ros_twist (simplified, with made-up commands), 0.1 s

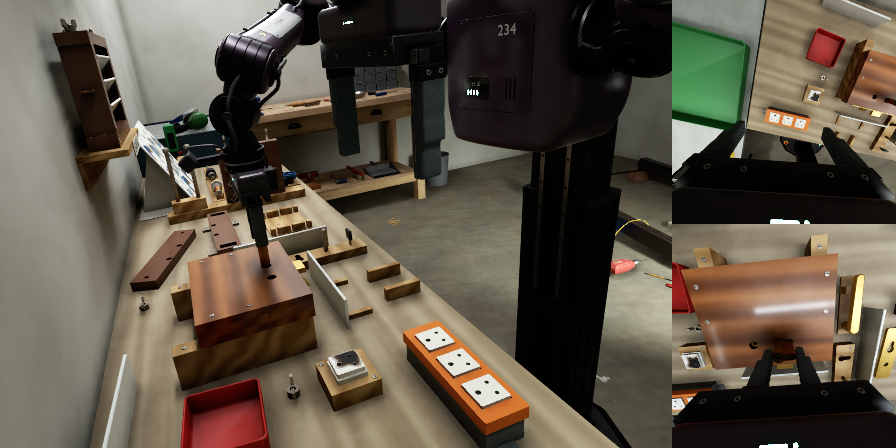R 575 -105 158, 0 0 -100, -16 -99 0, 32. L 556 266 355, 0 0 -100, 0 -100 0, 110. Base. Camera 774 592 445, -42 -83 -37, -87 48 -11

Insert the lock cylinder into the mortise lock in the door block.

right_twist: {linear: {x: -0.007, y: 0.007, z: -0.019}, angular: {x: 0.00, y: 0.00, z: 0.00}}
right_gripper: {position: 0.000}
left_twist: {linear: {x: 0.000, y: 0.000, z: 0.000}, angular: {x: 0.00, y: 0.00, z: 0.00}}
left_gripper: {position: 0.110}
cmd_vel: {linear: {x: 0.000, y: 0.000}, angular: {z: 0.00}}
